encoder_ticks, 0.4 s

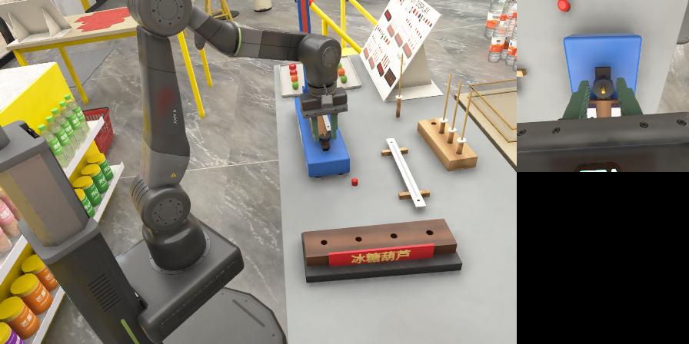R joints 14 24 88 0 68 116, 478 -174 97, 0 0 -100, -76 64 0, 35. Torso joints 328. Base. Camera -206 -726 664, 50 63 -60, 70 -70 -15
2210,2323,3044,2047,2824,3367,35,328,0,0,2048

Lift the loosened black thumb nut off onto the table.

2211,2322,3044,2048,2825,3543,35,328,0,0,2048
